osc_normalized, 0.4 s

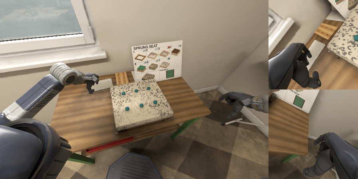R 447 -391 165, 0 0 -100, 100 7 0, 54, tips 15 0 124, 15 94 125, 6 44 75, -10 41 66, -21 39 59. L 453 329 152, 0 0 -100, -100 -6 0, 28, tips 16 -17 107, 16 -77 107, 7 -44 74, -10 -40 66, -21 -39 60. Base. Head 11 50. Camera 108 15 611, 63 13 -77, 19 -98 0

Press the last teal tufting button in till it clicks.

[0.001, 0.002, 0.000, 0.000, 0.000, 0.000, -0.13, 0.000, 0.000, 0.000, 0.000, 0.000, 0.000, 0.000, 0.000, 0.000, 0.000, 0.000, 0.000, 0.000, 0.000, 0.000, -0.021, 0.076, 0.014, 0.000, 0.000, 0.000, 0.41, 0.000, 0.000, 0.000, 0.000, 0.000, 0.000, 0.000, 0.000, 0.000, 0.000, 0.000, 0.000, 0.000, 0.000, 0.000, 0.000, 0.000, 0.000, 0.000, 0.000]
